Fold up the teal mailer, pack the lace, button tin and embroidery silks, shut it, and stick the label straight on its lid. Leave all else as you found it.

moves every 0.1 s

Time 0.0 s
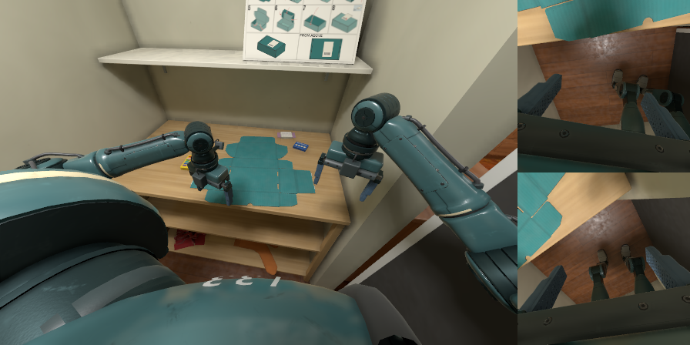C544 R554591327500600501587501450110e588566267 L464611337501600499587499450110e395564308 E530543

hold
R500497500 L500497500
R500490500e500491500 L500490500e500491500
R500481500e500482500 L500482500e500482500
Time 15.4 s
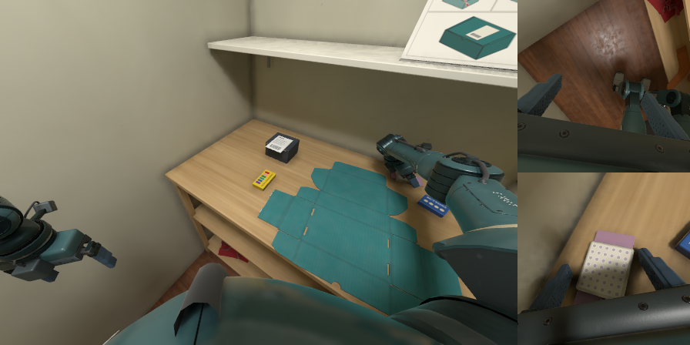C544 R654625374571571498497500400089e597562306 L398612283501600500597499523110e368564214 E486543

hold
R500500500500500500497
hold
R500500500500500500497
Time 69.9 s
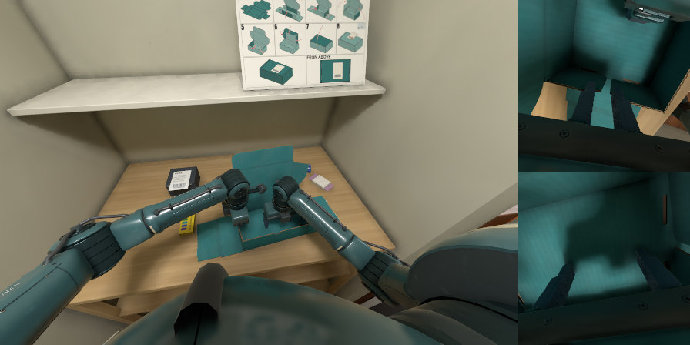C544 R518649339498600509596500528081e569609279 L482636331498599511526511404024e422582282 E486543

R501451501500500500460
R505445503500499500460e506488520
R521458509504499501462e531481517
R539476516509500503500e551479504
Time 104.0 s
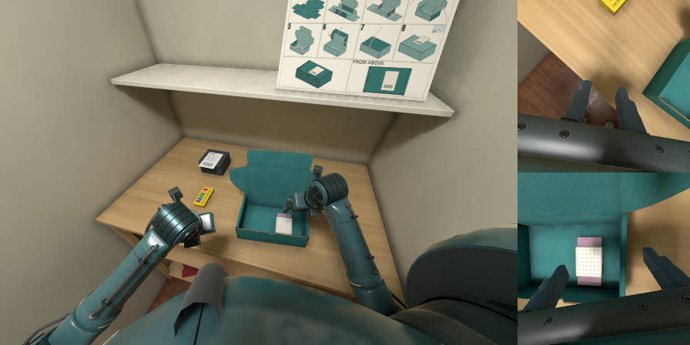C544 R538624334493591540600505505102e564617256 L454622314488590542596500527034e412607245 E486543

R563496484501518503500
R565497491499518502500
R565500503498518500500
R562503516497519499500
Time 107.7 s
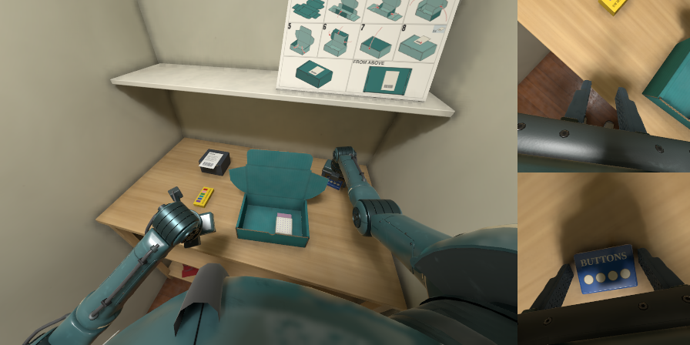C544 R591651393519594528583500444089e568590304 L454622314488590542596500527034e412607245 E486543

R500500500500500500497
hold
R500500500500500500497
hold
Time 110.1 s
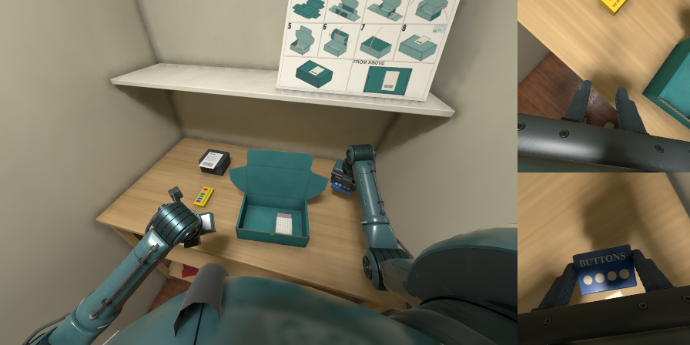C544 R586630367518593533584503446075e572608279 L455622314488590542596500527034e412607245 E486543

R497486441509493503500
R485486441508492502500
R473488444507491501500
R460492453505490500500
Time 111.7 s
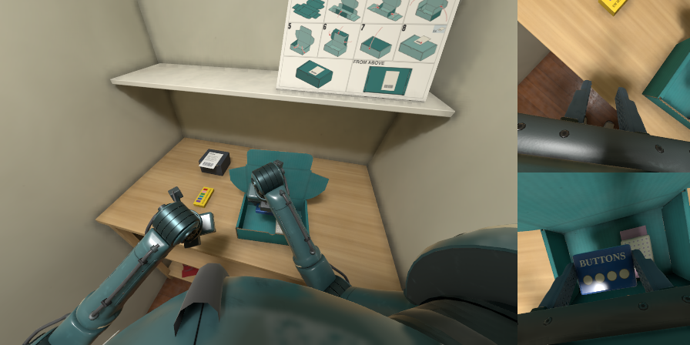C544 R506623340506593535599500485075e539613269 L455622314488590542596500527034e412607245 E486543

R490500504
hold
hold
hold
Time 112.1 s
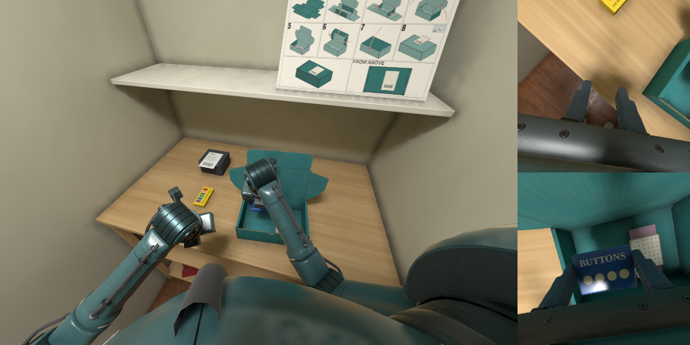C544 R503623341505594533599500485075e537612271 L454621314488590542596500527034e412607245 E486543

hold
hold
hold
R500517502501499500500
R500535503
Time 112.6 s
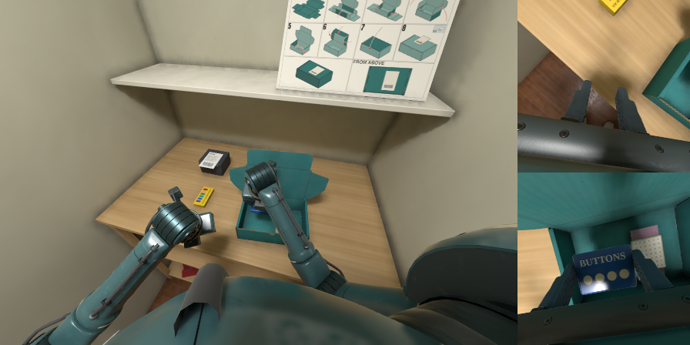C544 R503628341505594534599500486075e538613270 L455621314488590542596500527034e412607245 E486543

R500544502500499500500
R499543501500499500500
R500537500
R500529500
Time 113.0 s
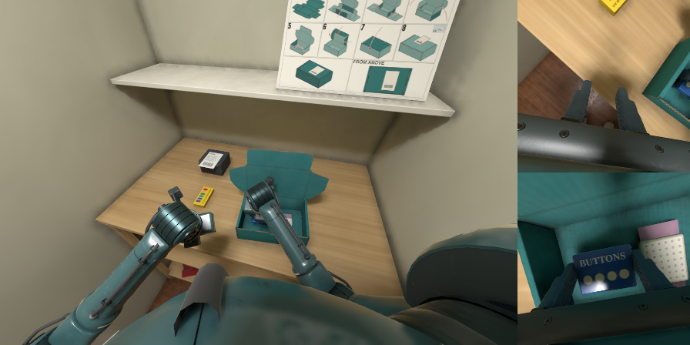C544 R503645342505594534599500487075e541615264 L455621314488590542596500527034e412607245 E486543

R500519500
R500513500500500500512
R500506500
R500502500
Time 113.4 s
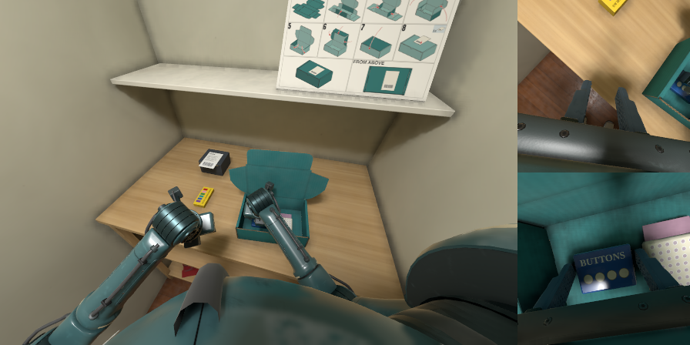C544 R503650342505594534599500487087e542616263 L455622314488590542596500527034e412607245 E486543

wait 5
R499499500
hold
hold
hold
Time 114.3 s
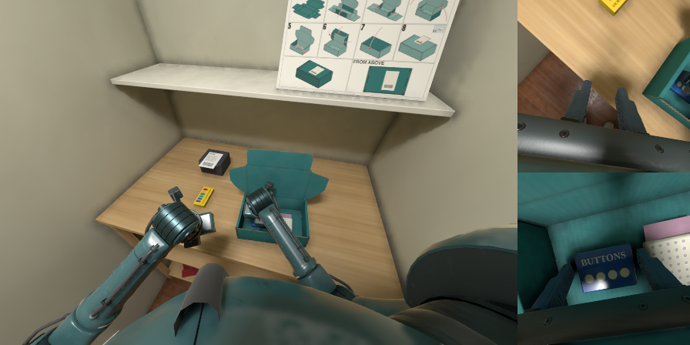C544 R503650342505594534599500487087e542616263 L455622314488590542596500527034e412607245 E486543

R500490499
R500478499
R500465500
R500458500
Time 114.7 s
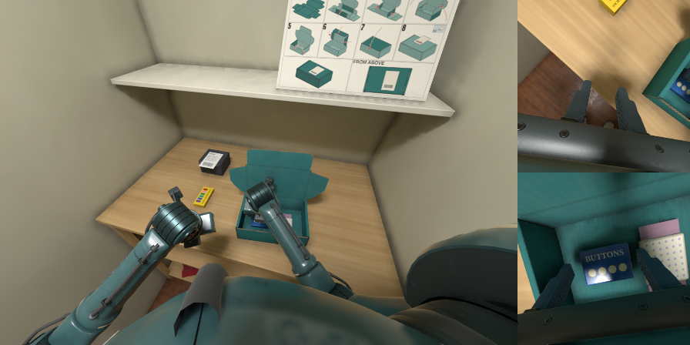C544 R503641342505594534599500487087e540615264 L454621314488590542596500527034e412607245 E486543

R500458500e494494516
R501464500
R501478500
hold
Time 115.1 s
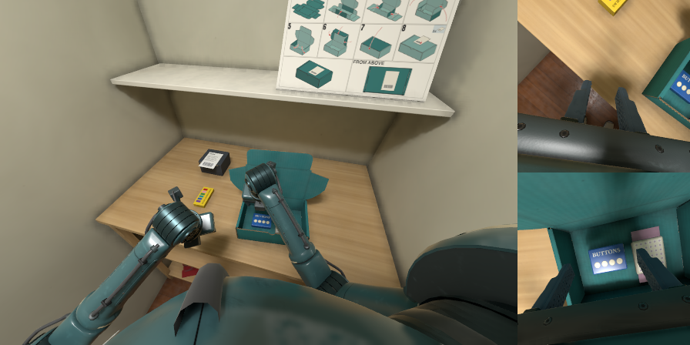C544 R503627342505594534599500487087e538613270 L455622314488590542596500527034e412607245 E486543

hold
hold
hold
hold
Re505500505
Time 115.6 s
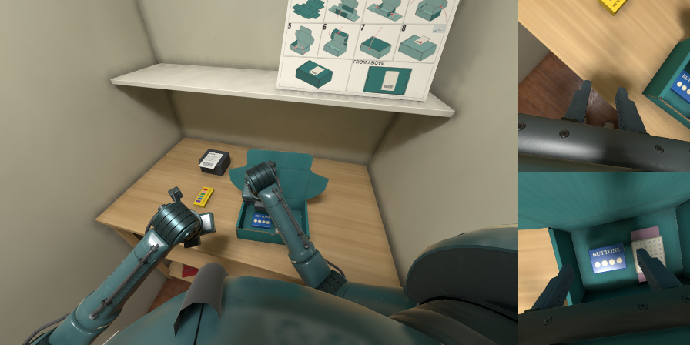C544 R503626341505594534599500487087e538613270 L454622314488590542596500527034e412607245 E486543

Re509499508
hold
hold
hold
B500501499
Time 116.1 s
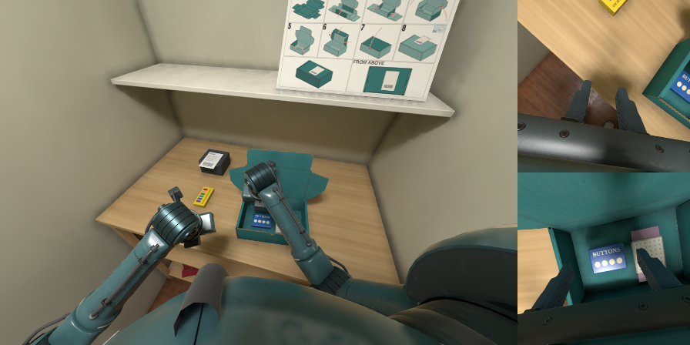C544 R503626342505594534599500487087e540613272 L454622314488590542596500527034e412607245 E486543

B500504494
B500509487
B500515480
B501520473
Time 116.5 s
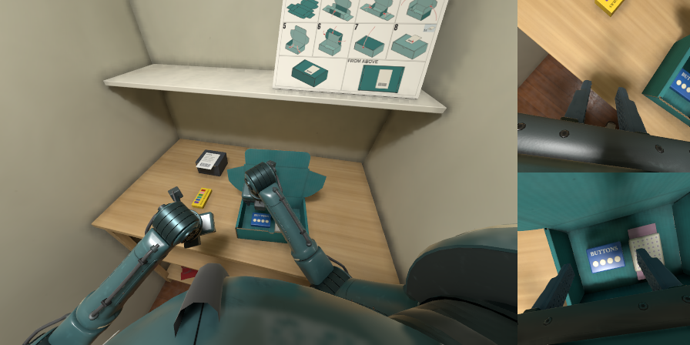C544 R503626342505594534599500487087e541613272 L454622314488590542596500527034e413607245 E486543

B501524467
B501528461
B502531456
B502534453
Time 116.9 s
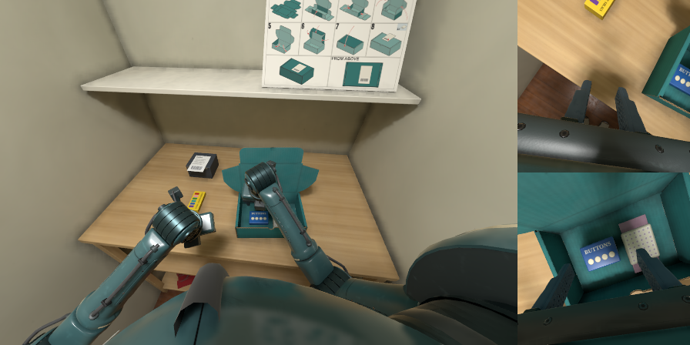C544 R503626342505594534599500487087e541613273 L454622314488590542596500527034e413607244 E486543

B502536450
B502537448
B502537448
R500500501 B502537448
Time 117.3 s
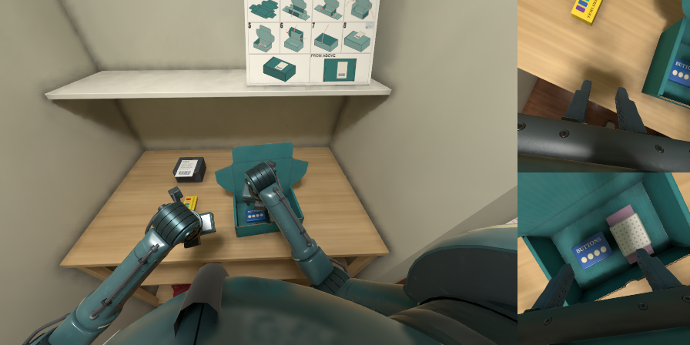C544 R503626342505594534599500487087e541613273 L454622314488590542596500527034e414607244 E486543

B502536450
B502535452
B502532455
R500500500 B502529459
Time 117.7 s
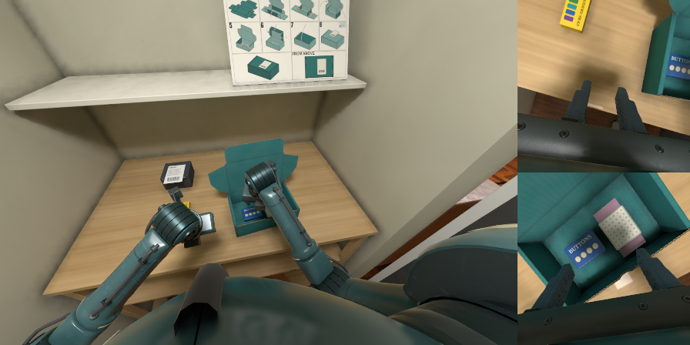C544 R503626342505594534599500487087e541613273 L455622314488590542596500527034e413607244 E486543

B501525465
B501521471
B500516477
B500511484
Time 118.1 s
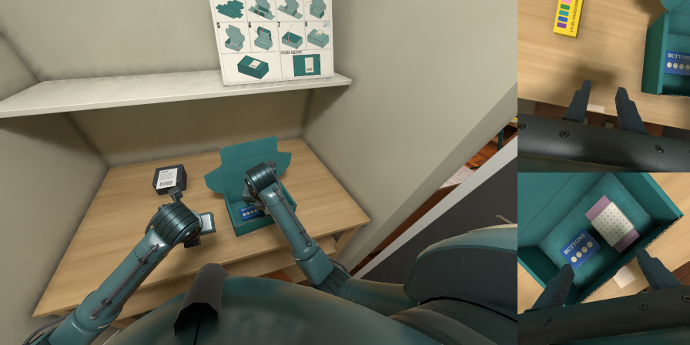C544 R503626342505594534599500487087e541613272 L455622314488590542596500527034e413607245 E486543

B500506492
hold
hold
hold
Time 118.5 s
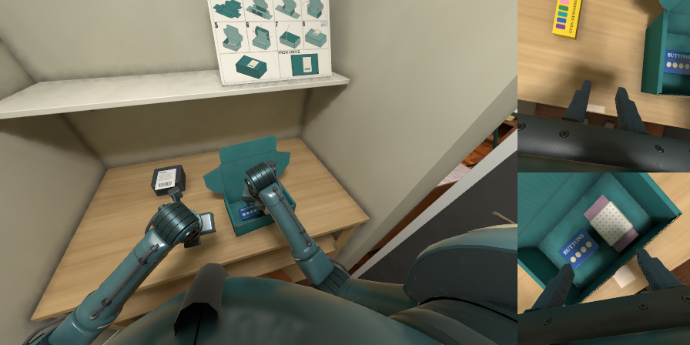C544 R503626342505594534599500487087e540613272 L454622314488590542596500527034e412607245 E486543

hold
hold
L485501513499500500540
L469503526497499499540
L458504534497499499539
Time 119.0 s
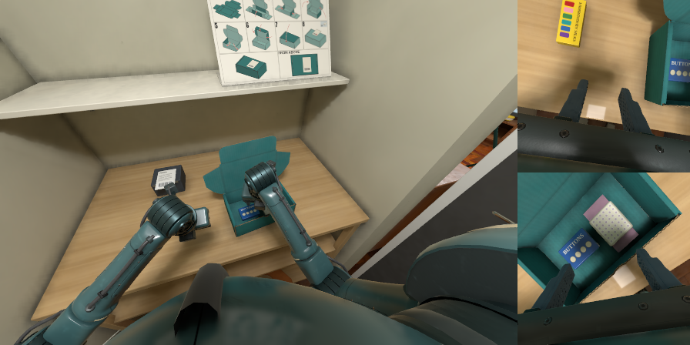C544 R503626342505594534599500487087e540613272 L448622319488591540596500527047e410606247 E486543

L455504537497499499500
L454504538496499499500
L454505538496499499500
L457512535497500499500
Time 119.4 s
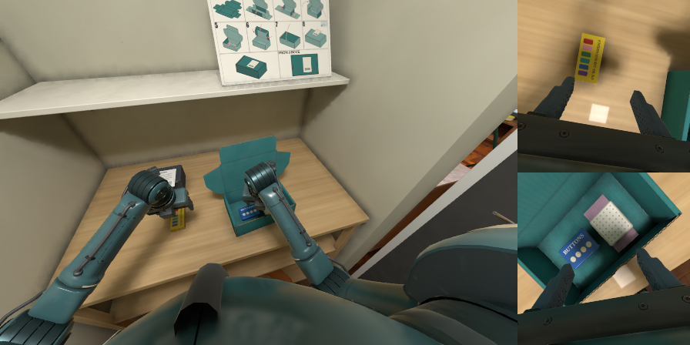C544 R503626342505594534599500487087e540613272 L429624335489593535596500528077e404600252 E486543

L463520530498500499500
L477528518
L492531506500500500500
L500522500
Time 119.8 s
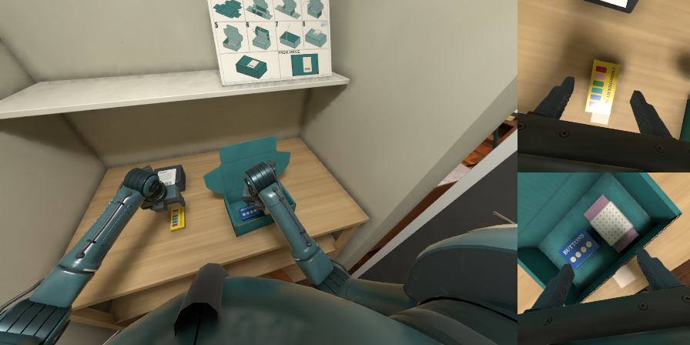C544 R503626342505594534599500487087e540613272 L419635344491594533596500529077e404598254 E486543

L501508499
L501501500
hold
L501503500
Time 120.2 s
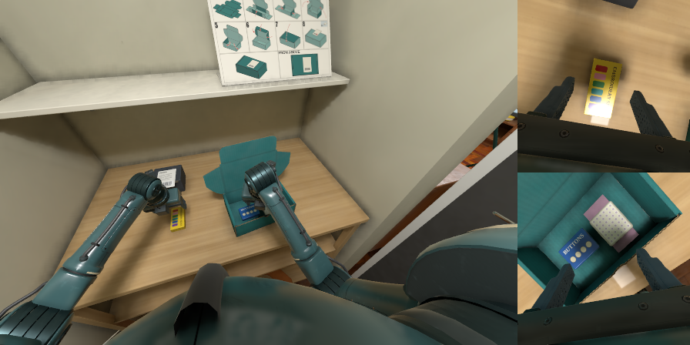C544 R503626342505594534599500487087e540613272 L419637344490594533596500528077e404599254 E486543

L503516498500498500500
L505531497499497500500
L504535497
L502528499
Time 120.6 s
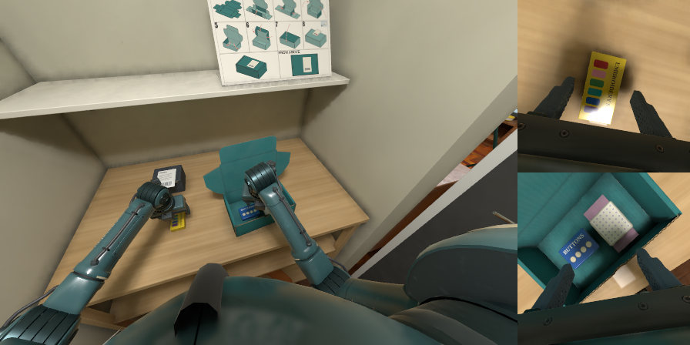C544 R503626342505594534599500487087e540613272 L420647343490594532595500531077e407601253 E486543

L501516499
L500505500
hold
L500499500500500500497
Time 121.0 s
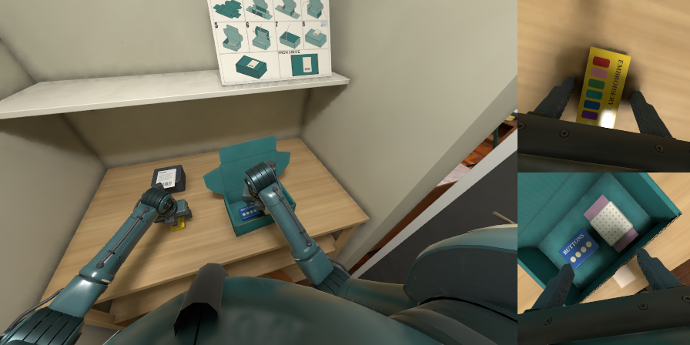C544 R503626342505594534599500487087e540613272 L421651343489594532595500531077e408602252 E486543

L500499500500500500496
L500500500500500500497
hold
L500500500500500500497
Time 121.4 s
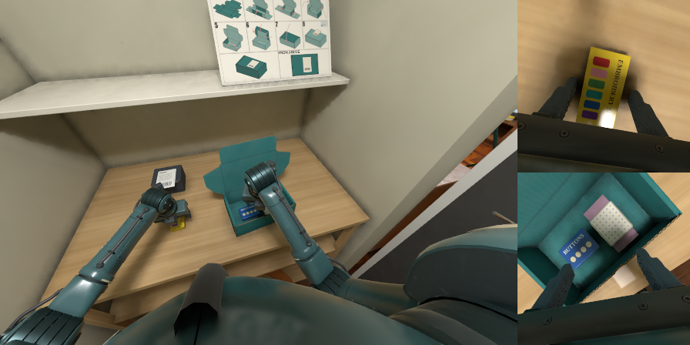C544 R503626342505594534599500487087e540613272 L421651343489594532595500531071e408602252 E486543

hold
L500500500500500500497
hold
L500500500500500500497
